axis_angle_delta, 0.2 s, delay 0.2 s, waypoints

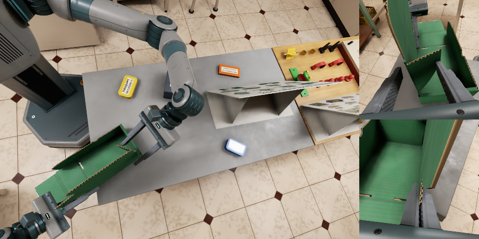R 661 -65 32, 12 83 -55, 99 -14 0, 2. L 675 117 160, -10 -76 -64, -99 13 0, 66. Base. Camera 775 119 769, -11 30 -95, 70 70 14

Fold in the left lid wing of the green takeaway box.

right position: 0.0 0.0 0.0; rotation: 0.68 -0.71 -0.20 0.1; gripper: 0.0
left position: -4.8 5.4 -0.6; rotation: 0.90 -0.44 0.00 9.0; gripper: 5.0
base: 0.0 0.0 0.0
